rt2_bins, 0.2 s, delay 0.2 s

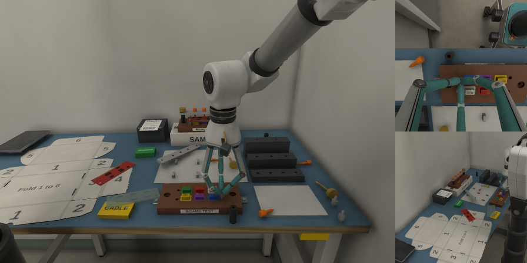R 260 -436 51, 2 1 -100, 44 90 1, 2, tips 0 -8 199, 6 3 199, -7 4 199. Base. Camera -218 -435 435, 91 11 -41, 10 -99 -4

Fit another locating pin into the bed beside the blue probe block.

0 128 128 128 128 128 128 255 128 129 128 127 127 127 130 127 128 128 128 128
